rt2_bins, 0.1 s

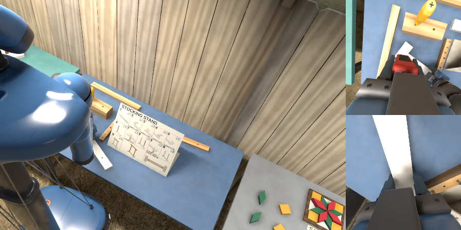R 378 -76 13, 0 1 -100, 80 -59 0, 49. L 496 76 200, 29 -6 -95, -19 -98 0, 46. Base. Camera -498 -625 1544, 63 5 -77, 26 -95 15

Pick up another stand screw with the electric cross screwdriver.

0 128 128 128 128 128 128 150 128 128 133 128 128 128 157 128 128 128
